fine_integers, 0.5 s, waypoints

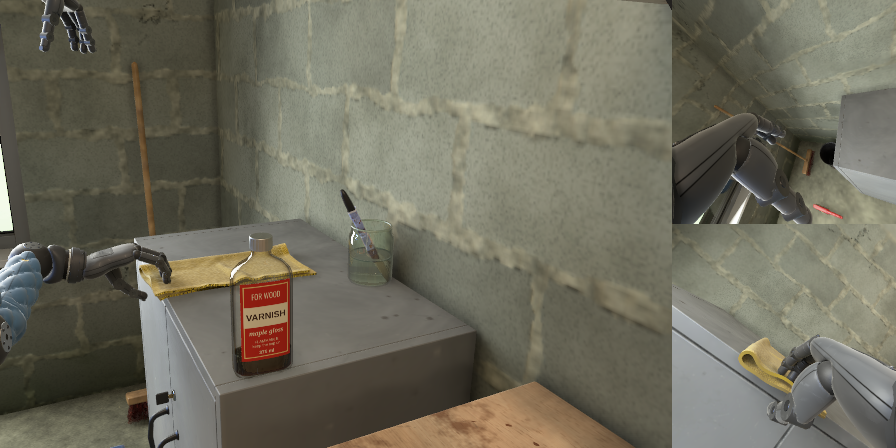R 389 -296 1, 45 -46 -77, 53 -55 64, 41, tips 17 19 124, 26 75 125, 6 76 125, -15 76 121. L 495 -57 452, 0 0 -100, -100 0 0, 96, tips 17 13 122, 29 -106 123, 6 -107 125, -18 -107 121. Camera -504 -958 448, 91 29 -29, 31 -95 2
38949,-29604,86,22932,9306,3395,4058,1708,1852,12367,2613,7536,12470,560,7584,12480,-1515,7563,12114,49515,-5692,45163,22218,-22203,-49,9600,1684,1262,12196,2906,-10597,12349,560,-10689,12460,-1799,-10703,12099

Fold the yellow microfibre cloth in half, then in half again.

39094,-29693,561,22950,9314,3388,2975,1707,2348,12368,2613,7039,12470,560,7040,12422,-1506,6965,12114,49503,-5686,45172,22221,-22204,-29,9600,1684,1262,12196,2906,-10597,12349,560,-10689,12459,-1799,-10703,12099
